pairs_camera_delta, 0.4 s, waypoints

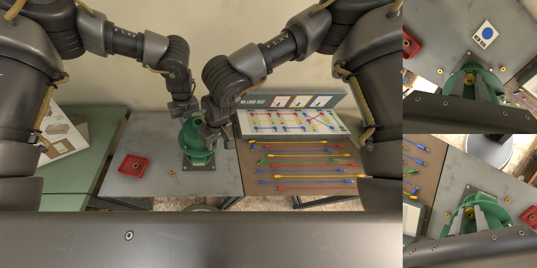R 44 44 526, 0 57 82, -80 49 -34, 22. L -68 -48 590, 0 57 82, 91 -34 23, 23. Base. Head 0 55. Camera 668, 0 -57 -82

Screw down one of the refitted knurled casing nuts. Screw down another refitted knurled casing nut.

R: position x=+1 y=-1 z=+1 rotation rx=+0.0 ry=+0.3 rz=+0.5 grip=+14 | L: position x=+1 y=+0 z=+0 rotation rx=+0.0 ry=+0.6 rz=+0.8 grip=+10 | base forward=+0 left=+0 turn_left=+0.0
